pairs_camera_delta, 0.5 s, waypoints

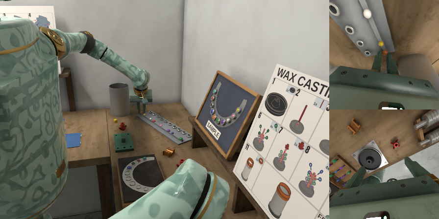R 32 299 402, -1 92 39, -6 39 -92, 110. L -120 3 1371, -4 73 68, -100 2 -7, 15. Base. Camera 1394, 1 -92 -39

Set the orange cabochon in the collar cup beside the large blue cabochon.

R: position x=+0 y=+0 z=+0 | L: position x=+1 y=-15 z=-17 rotation rx=+0.0 ry=+0.1 rz=-0.1 grip=-2 | base forward=+0 left=+0 turn_left=+0.0
